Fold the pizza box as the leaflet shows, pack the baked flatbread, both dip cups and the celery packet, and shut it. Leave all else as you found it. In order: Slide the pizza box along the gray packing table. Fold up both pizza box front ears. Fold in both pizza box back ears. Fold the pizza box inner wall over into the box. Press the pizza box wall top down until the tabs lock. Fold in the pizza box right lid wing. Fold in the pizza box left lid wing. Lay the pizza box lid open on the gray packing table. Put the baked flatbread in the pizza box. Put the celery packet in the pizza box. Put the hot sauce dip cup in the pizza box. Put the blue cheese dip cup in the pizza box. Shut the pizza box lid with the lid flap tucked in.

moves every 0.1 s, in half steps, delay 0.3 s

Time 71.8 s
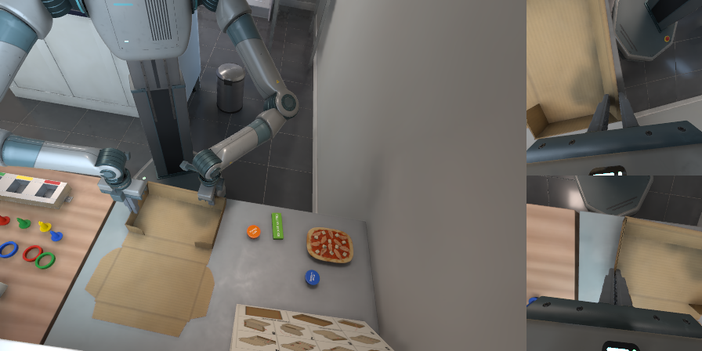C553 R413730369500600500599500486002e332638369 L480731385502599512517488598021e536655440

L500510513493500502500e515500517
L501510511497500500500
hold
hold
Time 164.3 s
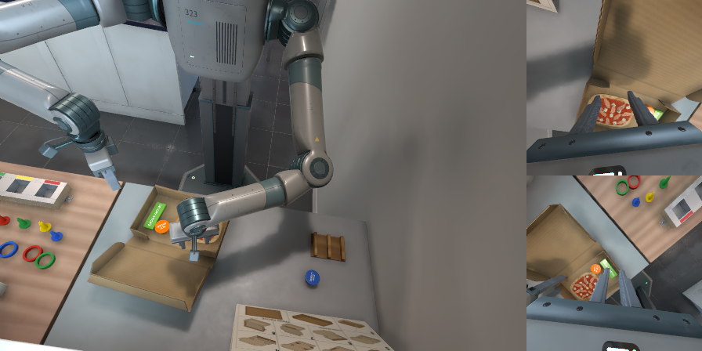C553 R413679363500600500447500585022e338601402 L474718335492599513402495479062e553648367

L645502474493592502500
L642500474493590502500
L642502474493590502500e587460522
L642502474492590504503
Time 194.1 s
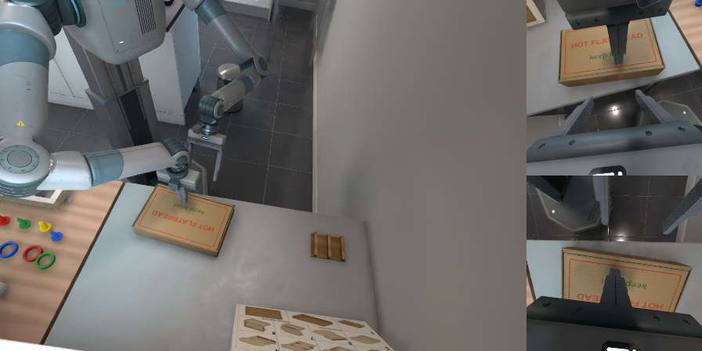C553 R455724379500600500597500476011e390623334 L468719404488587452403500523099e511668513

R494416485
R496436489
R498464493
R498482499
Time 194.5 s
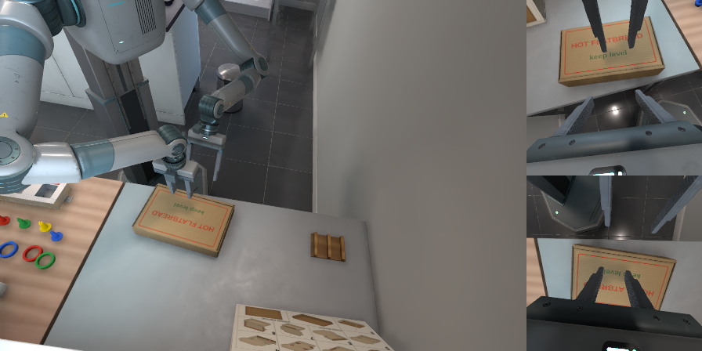C553 R455709377500600500597500476050e388615332 L468719404488587452403500523099e511668513

hold
hold
hold
hold
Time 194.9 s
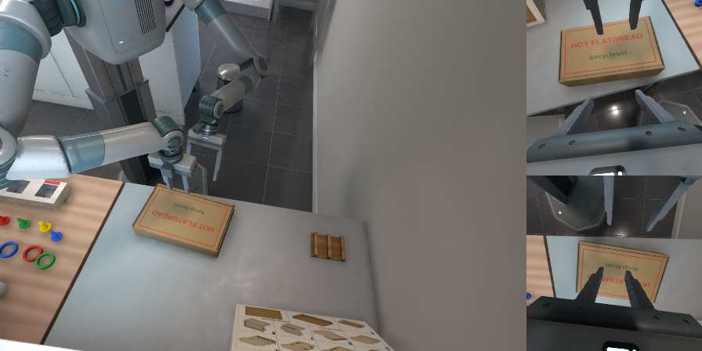C553 R454701376500600500597500477050e386611331 L468719404488587452403500523099e511668513

hold
hold
hold
hold
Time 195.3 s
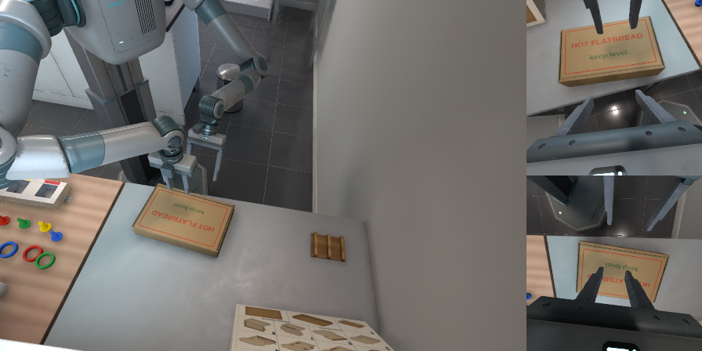C553 R454701376500600500597500477050e386611331 L468719404488587452403500523099e511668513

hold
hold
hold
hold
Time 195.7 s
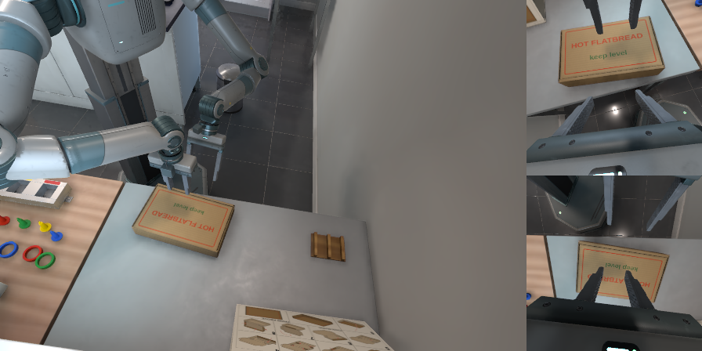C553 R454701376500600500597500477050e386611331 L468719404488587452403500523099e511668513

done
